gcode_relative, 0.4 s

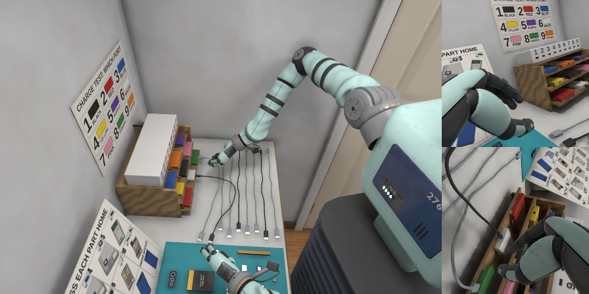R 398 -474 92, 58 -50 -65, 64 77 -2, 11, tips 13 23 104, 13 56 105, 6 36 62. L 450 -99 142, 2 -72 -69, -78 42 -47, 26, tips 13 -20 104, 18 -58 105, 4 -58 105. Base. Camera 505 225 875, -14 -69 -71, -98 19 0

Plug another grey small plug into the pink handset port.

T1 G91 G1 X-19.0 Y-38.5 Z3.3 A-1.5 B-0.5 C-15.6 S10.9
T2 G91 G1 X-0.5 Y-0.1 Z0.2 A0.0 B0.0 C0.0 S26.1
